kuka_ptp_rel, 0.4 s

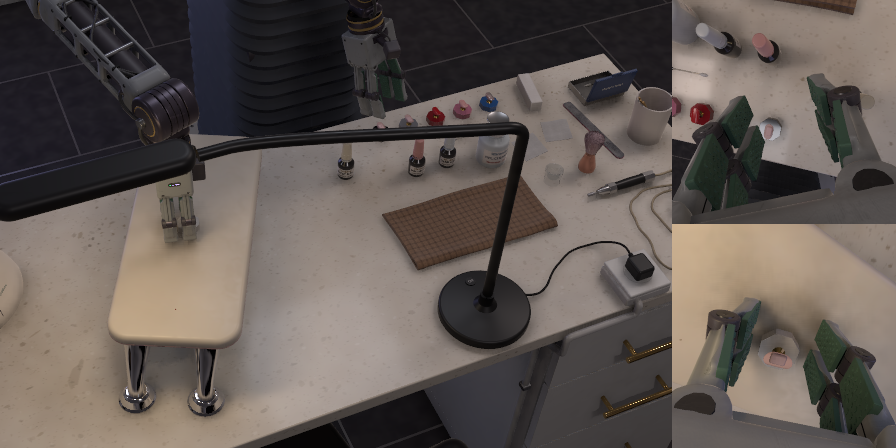R joints 105 53 -114 75 102 -80 -58, 660 -418 914, 0 0 -100, -98 21 0, 52. L joints 96 25 -101 111 74 -88 -66, 505 18 902, 28 15 -95, 46 -89 0, 52. Torso joints 291. Camera 1794 -677 2183, -60 29 -74, 40 92 3

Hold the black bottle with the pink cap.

R: PTP_REL {A1 3.70, A2 -1.32, A3 0.47, A4 2.35, A5 1.32, A6 -3.19, A7 12.57}
R: GRIP(39.9)
L: PTP_REL {A1 -0.62, A2 -15.38, A3 -16.43, A4 -1.40, A5 -23.47, A6 -14.21, A7 22.00}
SET_torso({t1 0.9})
